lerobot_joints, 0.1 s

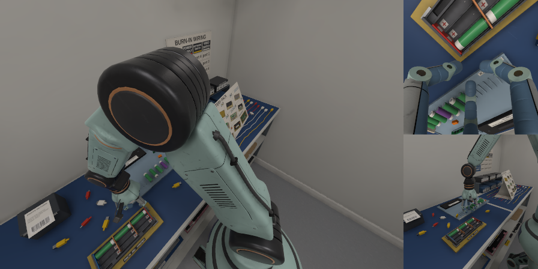R joints -25 19 119 -6 35 11, 368 176 83, 1 0 -100, 94 33 1, 30, tips 0 -23 146, 20 12 147, -20 12 147. Torso joints 286. Base. Camera 26 149 680, 47 -53 -70, -75 -66 0
{"j1.pos": -25.2, "j2.pos": 18.9, "j3.pos": 119.0, "j4.pos": -6.1, "j5.pos": 35.3, "j6.pos": 10.6, "grip.pos": 21, "thumb_x.pos": 0.0, "thumb_y.pos": -22.6, "thumb_z.pos": 146.2, "index_x.pos": 20.2, "index_y.pos": 11.9, "index_z.pos": 146.6, "middle_x.pos": -20.1, "middle_y.pos": 11.6, "middle_z.pos": 146.6, "t1.pos": 285.5, "forward.pos": 0.0, "left.pos": 0.0, "turn_left.pos": 0.0}

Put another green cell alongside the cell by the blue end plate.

{"j1.pos": -20.5, "j2.pos": 20.1, "j3.pos": 115.7, "j4.pos": -5.0, "j5.pos": 37.5, "j6.pos": -14.5, "grip.pos": 21, "thumb_x.pos": 0.0, "thumb_y.pos": -22.7, "thumb_z.pos": 146.2, "index_x.pos": 19.2, "index_y.pos": 10.9, "index_z.pos": 146.6, "middle_x.pos": -20.0, "middle_y.pos": 11.7, "middle_z.pos": 146.6, "t1.pos": 285.5, "forward.pos": 0.0, "left.pos": 0.1, "turn_left.pos": 0.0}
